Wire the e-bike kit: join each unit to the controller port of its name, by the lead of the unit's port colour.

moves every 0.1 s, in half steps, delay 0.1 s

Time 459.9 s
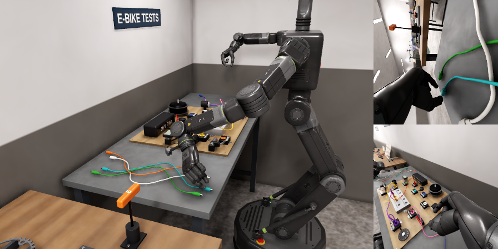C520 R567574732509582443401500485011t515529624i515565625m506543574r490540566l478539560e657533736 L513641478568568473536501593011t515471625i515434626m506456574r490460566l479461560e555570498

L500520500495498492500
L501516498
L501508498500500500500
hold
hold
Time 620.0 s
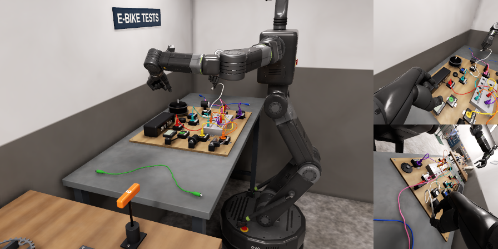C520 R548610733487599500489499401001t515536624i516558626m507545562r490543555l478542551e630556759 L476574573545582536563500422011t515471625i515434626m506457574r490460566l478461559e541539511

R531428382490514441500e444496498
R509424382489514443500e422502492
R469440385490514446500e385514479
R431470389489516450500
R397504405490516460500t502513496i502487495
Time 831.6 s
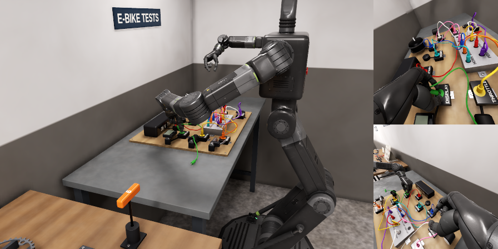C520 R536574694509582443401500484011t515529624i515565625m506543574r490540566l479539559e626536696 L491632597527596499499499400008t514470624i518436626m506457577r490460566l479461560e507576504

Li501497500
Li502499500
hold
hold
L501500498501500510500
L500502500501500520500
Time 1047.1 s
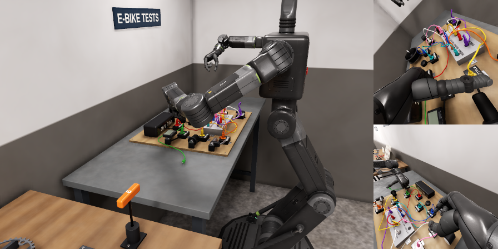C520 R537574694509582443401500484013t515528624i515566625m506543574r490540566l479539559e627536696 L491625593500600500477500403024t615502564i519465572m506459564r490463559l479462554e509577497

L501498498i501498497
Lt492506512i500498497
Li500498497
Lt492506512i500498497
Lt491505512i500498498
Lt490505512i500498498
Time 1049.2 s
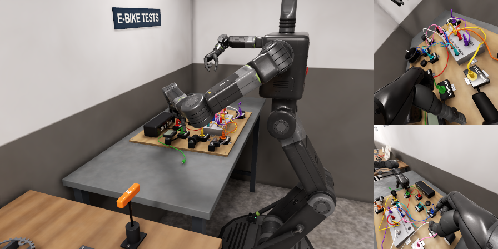C520 R537574694509582443401500484013t515528624i515566625m506543574r490540566l479539559e627536696 L491626593500600500477500403049t545522616i521458563m506459564r490463559l479462554e509577497

L499502497
L501502498
L501504498
hold
hold
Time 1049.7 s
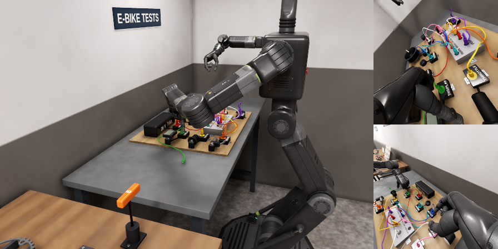C520 R537574694509582443401500484013t515528624i515566625m506543574r490540566l479539559e627536696 L491627593500600500477500403049t543522617i521458563m506459564r490463559l479462554e509578497

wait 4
Lt496504499
Lt497509495
hold
Lt499507496
hold
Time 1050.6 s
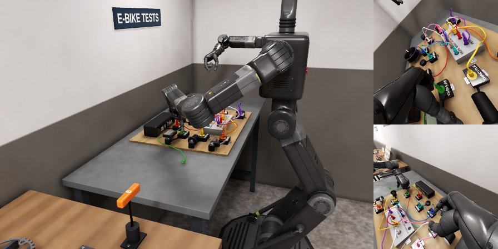C520 R537574694509582443401500484013t515528624i515566625m506543574r490540566l479539559e627536696 L491627593500600500477500403057t539531613i521458563m506459564r490463559l479462554e509578497

hold
hold
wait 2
L501502498502500504500
L501506498504500505500
L502510501506500509500
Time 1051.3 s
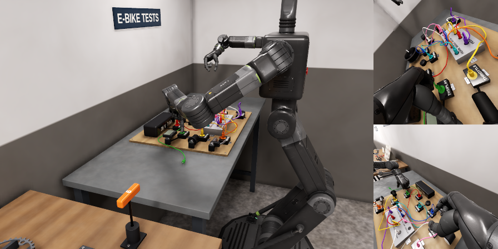C520 R537574694509582443401500484013t515528624i515566625m506543574r490540566l479539559e627536696 L491628593498600501477500403057t539531613i521458563m506459564r490463559l479462554e510578497

L501512503508500510500
L501512503509500513500
L501514503509500513500
L502512501508500510500
L502508501505500508500
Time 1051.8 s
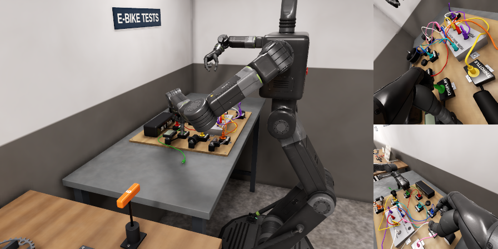C520 R537574694509582443401500484013t515528624i515566625m506543574r490540566l479539559e627536696 L490631594489599507477505403057t539531613i521458563m506459564r490463559l479462554e512581495

L501504498
hold
L501500498502500501500
hold
hold
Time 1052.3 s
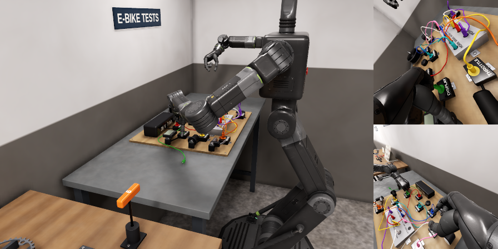C520 R537574694509582443401500484013t515528624i515566625m506543574r490540566l479539559e627536696 L490632595487599508477505403057t539531613i521458563m506459564r490463559l479462554e512581494

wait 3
L499500497
L499502497
L501504498
L501504498
L501504498
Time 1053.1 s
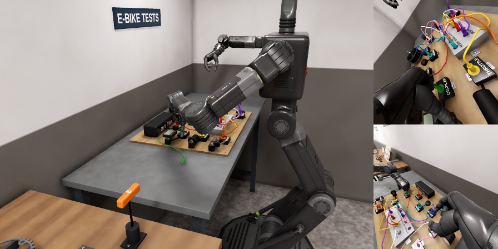C520 R537574694509582443401500484013t515528624i515566625m506543574r490540566l479539559e627536696 L490633595487599508477505403057t539531613i521458563m506459564r490463559l479462554e513582494

L501504498
L502504497
L502504497
L499504497
L499506497
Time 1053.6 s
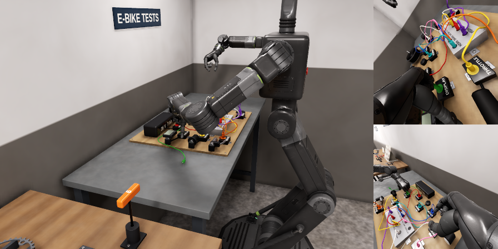C520 R537574694509582443401500484013t515528624i515566625m506543574r490540566l479539559e627536696 L490634595487599509477505403057t539531613i521458563m506459564r490463559l479462554e513582495

L501506498
hold
L501498498
hold
hold
hold
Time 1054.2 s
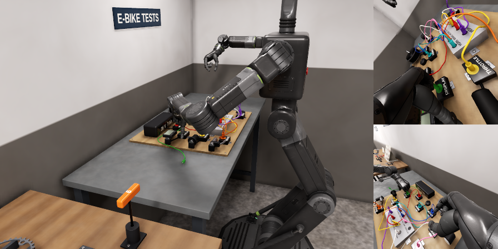C520 R537574694509582443401500484013t515528624i515566625m506543574r490540566l479539559e627536696 L490635595487599509477505403057t539531613i521458563m506459564r490463559l479462554e513582495

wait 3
L499502497
L499504494
L499508494
L499508494
Lm499501500
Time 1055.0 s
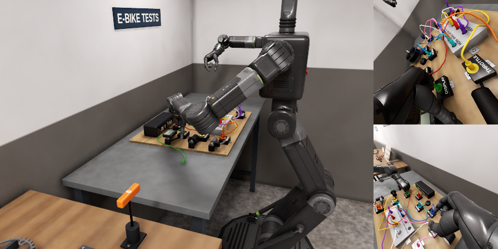C520 R537574694509582443401499484013t515528624i515566625m506543574r490540566l479539559e627536696 L490635595487599509477506403057t539531613i521458563m506459564r490463559l479462554e513583495

hold
L500504496i500500501
Li499500501
Li499500502m500500499
hold
Lm501499499
Li501500500m501499499
Li502500499
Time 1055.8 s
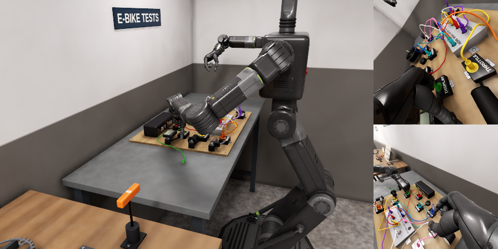C520 R537574694509582443401500484013t515528624i515566625m506543574r490540566l479539559e627536696 L489636594487599509477506403057t539531613i520458565m506459563r490463559l479462554e513583494

L502504497i502500498
L502506497i502500498m500501501
L502508497i501500497m499502502
L500510496i499501498m499502504
L500514496i498501498m498500504
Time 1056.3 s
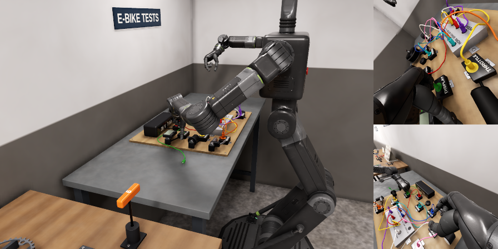C520 R537574694509582443401499484013t515528624i515566625m506543574r490540566l479539559e627536696 L489636594487599509477506403057t539531613i522457562m506462564r490463559l479462554e513583494

L500516496i497502500m498498504
Li497502502m499496502
Li498501504m501496499
Li501499504m502497497
Li503497503m503499495
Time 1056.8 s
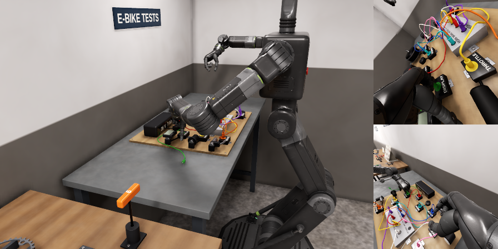C520 R537574694509582443401499484013t515528624i515566625m506543574r490540566l479539559e627536696 L489637594487599509477506403058t539531613i518459565m505457565r490463559l479462554e514583495

Li503496500m503502496
Li502497499m501505497
Li502499497m499505498
Li502501496m497505498
Li501503497m497503500
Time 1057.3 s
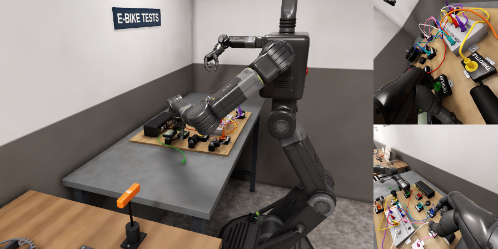C520 R537574694509582443401500484013t515528624i515566625m506543574r490540566l479539559e627536696 L489637595487599509477506403057t539531613i522456563m507462562r490463559l479462554e514583495

Li500503498m497501503
Li500501499m497497504
Lm498495503
L506510494m499495502
L506512494m501495502
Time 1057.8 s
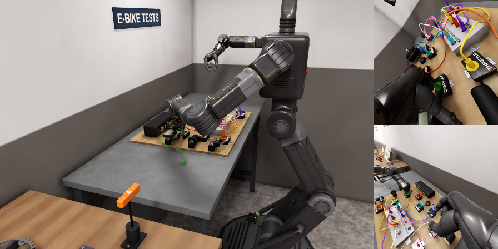C520 R537574694509582443401500484013t515528624i515566625m506543574r490540566l479539559e627536696 L489637595487599510477506403058t539531613i522457562m504459563r490463559l479462554e514583495

L507514493m502495503
L507516493m502497504
L507518493m502500504
L506520494m502502503
Lm500501501
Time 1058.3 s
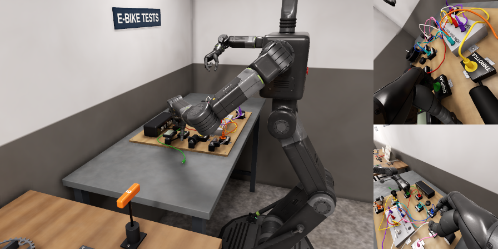C520 R537574694509582443401499484013t515528624i515566625m506543574r490540566l479539559e627536696 L490637594487599510477507403058t539531613i522458561m507457565r490463559l479462554e514584494

Li500501500
hold
Lm500500501
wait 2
L504520493
L504522493
L504524491
L504526491
L504528491m500500501
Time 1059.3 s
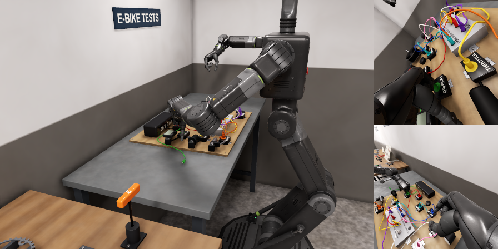C520 R537574694509582443401499484013t515528624i515566625m506543574r490540566l479539559e627536696 L490637595486599511477507403058t539531613i522459561m508458565r490463559l479462554e514584494

L505530492
L504530491
L504530491
hold
hold
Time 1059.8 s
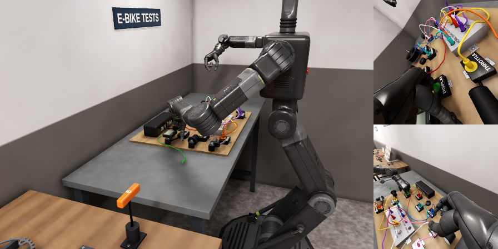C520 R537574694509582443401499484013t515528624i515566625m506543574r490540566l479539559e627536696 L490638595486598511477508403058t539531613i522459561m508457564r490463559l479462554e514584494

Lm500500501
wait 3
L504532491
L502534489m500500501
L502536489
L502538489
hold
hold
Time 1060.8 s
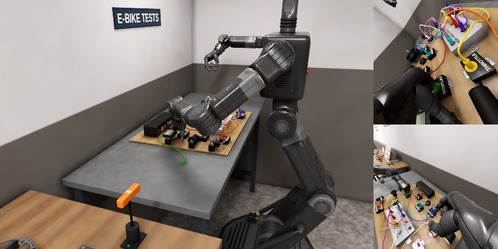C520 R537574694508582443401499484013t515528624i515566625m506543574r490540566l479539559e627536696 L490639595486598511477508403058t539531613i522459561m508457564r490463559l479462554e515584495

L503532488
hold
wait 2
L502524489
L502518489
L502512489
